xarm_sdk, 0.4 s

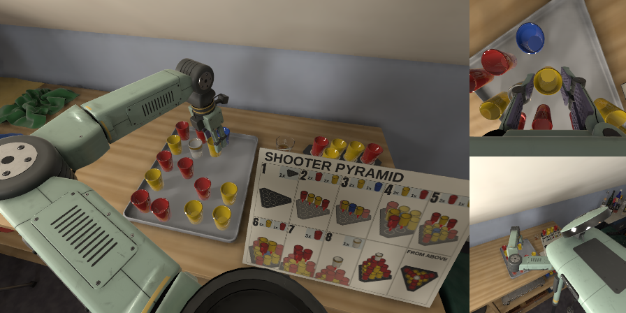R 727 190 87, 15 -8 -98, -51 -86 -1, 46. Base. Head 12 48. Camera 233 17 585, 66 14 -74, 21 -98 0
arm.set_servo_cartesian([727.0, 190.1, 86.7, -179.6, -10.0, -30.7])
arm.set_gripper_position(326)
base.move(0.0, 0.0, 0.0)
head.move(12.0, 47.9)

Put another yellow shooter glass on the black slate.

arm.set_servo_cartesian([723.9, 143.3, 134.7, -179.6, -10.1, -31.7])
arm.set_gripper_position(272)
base.move(-0.2, 0.1, 0.0)
